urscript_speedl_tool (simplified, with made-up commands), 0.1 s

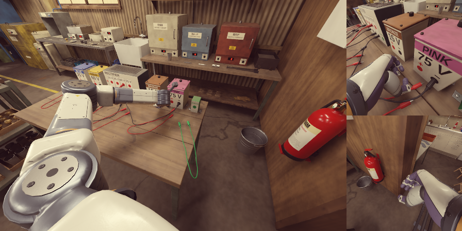R 522 241 107, 4 86 50, 100 0 -9, 22, tips 15 29 124, 21 65 126, 4 65 125, -12 66 122, -28 68 109. L -44 502 667, 36 86 36, 71 0 -71, 12, tips 17 -28 106, 17 -66 108, 6 -44 74, -10 -40 66, -22 -39 60. Base. Head 39 41. Camera 543, 0 66 75, 100 0 0

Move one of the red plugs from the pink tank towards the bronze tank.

right: speedl(in_tool([0.000, 0.000, 0.000, 0.00, 0.00, 0.00]), a=5)
right: rq_move(198)
right: set_thumb([0.000, 0.000, 0.000])
right: set_index([0.000, 0.000, 0.000])
right: set_middle([0.000, 0.000, 0.000])
right: set_ring([0.000, 0.000, 0.000])
right: set_little([0.000, 0.000, 0.000])
left: speedl(in_tool([0.002, -0.009, 0.061, 0.00, 0.00, 0.00]), a=5)
left: rq_move(225)
left: set_thumb([0.000, 0.000, 0.000])
left: set_index([0.000, 0.000, 0.000])
left: set_middle([0.000, 0.000, 0.000])
left: set_ring([0.000, 0.000, 0.000])
left: set_little([0.000, 0.000, 0.000])
set_base([0.000, 0.000, 0.00])
set_head([0.00, 0.00])
